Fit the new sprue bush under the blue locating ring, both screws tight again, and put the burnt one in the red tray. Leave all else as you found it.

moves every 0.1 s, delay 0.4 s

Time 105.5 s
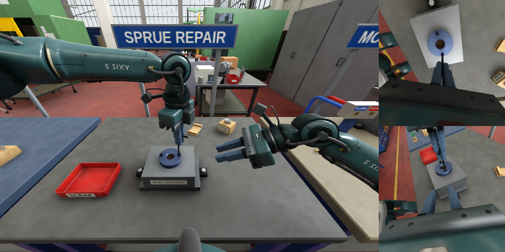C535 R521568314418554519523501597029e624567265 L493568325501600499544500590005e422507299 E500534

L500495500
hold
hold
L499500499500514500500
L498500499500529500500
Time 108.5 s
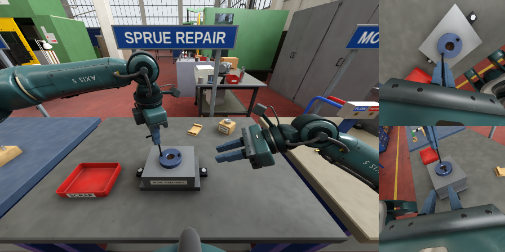C535 R521568314418554519523500597029e624567265 L475568325498600500556501417005e406521298 E500534

L503504499499449500500
L503504499499448499500
L503504500499448500500
L502504501499449500500e503489497
L502504502499449500500
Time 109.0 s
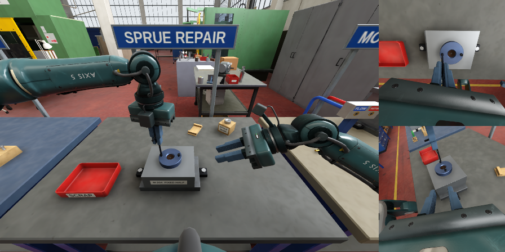C535 R521568314418554519523501597029e624567265 L476568325499600500599500487005e407517297 E500534

L501504502500451500500
L500504502500469501500
hold
L499504500499497501500
hold
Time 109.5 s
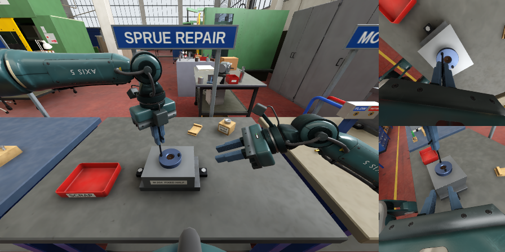C535 R521568314418554519523500597029e624567265 L478568325501600499565500576005e408512295 E500534

hold
L499499500500504500500
L499494500500510500500
L499492499500528500500
L498494498500545501500
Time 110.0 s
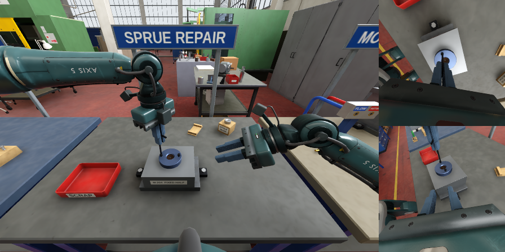C535 R521568314418554519523501597029e624567265 L478568325501600499556500583005e409511295 E500534

L497498498500555501500
L497499499499557500500
L497499499499557500500
L497498500500557500500e498508502
L496498501500557500500
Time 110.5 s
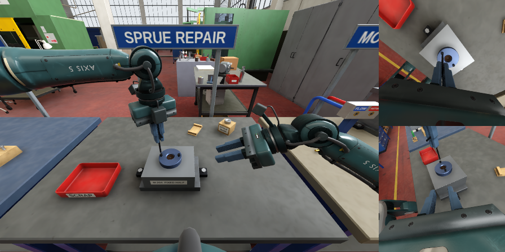C535 R521568314418554519523501597029e624567265 L477565325500600499592501539005e408513296 E500534

L496499502500557500500
L497500502500556500500
L498500502500557500500e499507502
L499500503500557500500
L499500503500557500500
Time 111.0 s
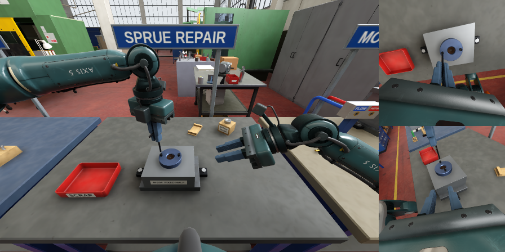C535 R521568314418554519523501597029e624567265 L475564325499600499587500450005e407517297 E500534

L499501503500557501500
L500500503500557501500
L502500504500557500500e503505503
L502500503499554500500
L501500502500536500500
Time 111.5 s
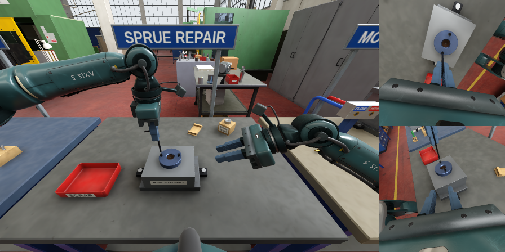C535 R521568314418554519523501597029e624567265 L474565326499600500492500400005e406523299 E500534

L500500501500515500500
L500500500500504500500
hold
hold
hold
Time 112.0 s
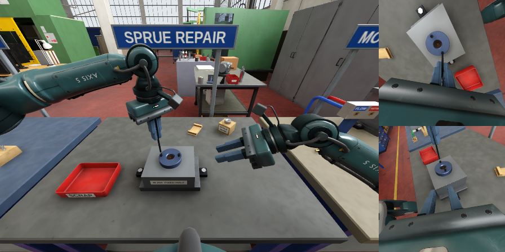C535 R521568314418554519523501597029e624567265 L475565327499600501428500431005e407525300 E500534

L499504499500485500500
L499507498501469501500
L499507498501462501500
L499504498500465500500
L499505499500478499500
L499506500500489500500
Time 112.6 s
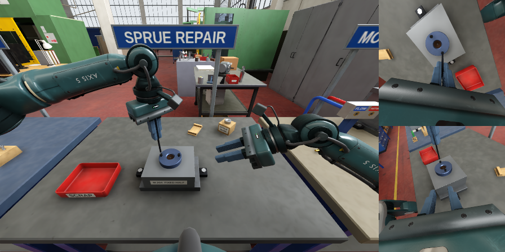C535 R521568314418554519523501597029e624567265 L475566327499600501437500422005e407526300 E500534

L500505499500485500500
L500504498500474500500e499495498
L500502498500462500500
L501501497500454500500
L501501497500450500500
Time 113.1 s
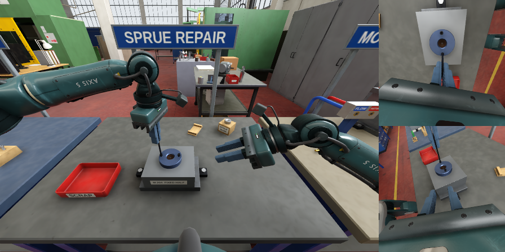C535 R521568314418554519523501597029e624567265 L475568327498600501477500403005e406526299 E500534

L502501498500449500500
L502501498500449500500
L503501498500449500500e501491498
L503501499500449500500
L503501499500449500500
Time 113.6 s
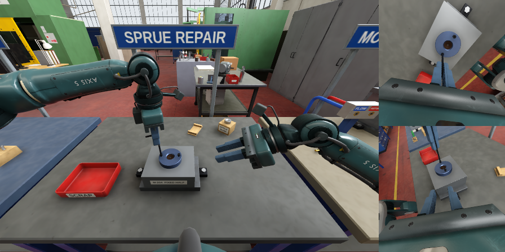C535 R521568314418554519523501597029e624567265 L475568325498600499549500413005e406522298 E500534

L503501500500449500500
L502501501501453499500
L501501501501469500500
L500501501500488500500
hold
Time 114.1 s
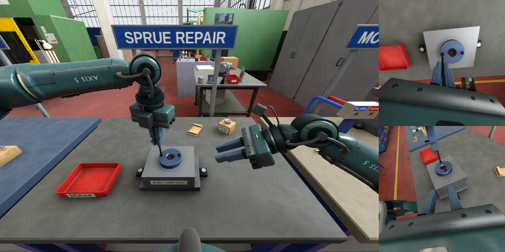C535 R521569314418554519523501597029e624567265 L476569324499600498599501486005e407519298 E500534

hold
L500497500501504500500
L499493500501510500500
L498491500500527500500e500498499
L497493500500544500500e500501500
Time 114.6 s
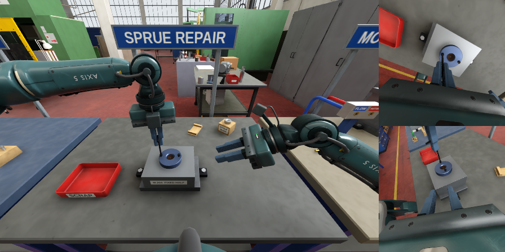C535 R521569314418554519523501597029e624567265 L477569324500600497597500523005e407518297 E500534

L497495500500553500500e500504501
L497496501500555500500
L497497502500555501500
L498499502500551501500
L499500501500534500500
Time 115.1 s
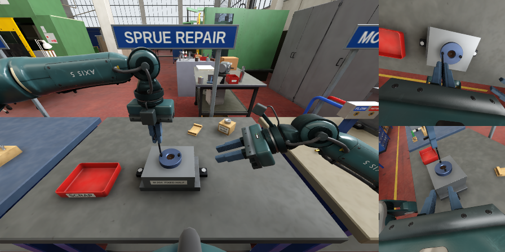C535 R521568314418554519523501597029e624567265 L476565324499600498597500477005e407518297 E500534

L499500501500515500500
L499500500500504500500
L500500500
hold
hold
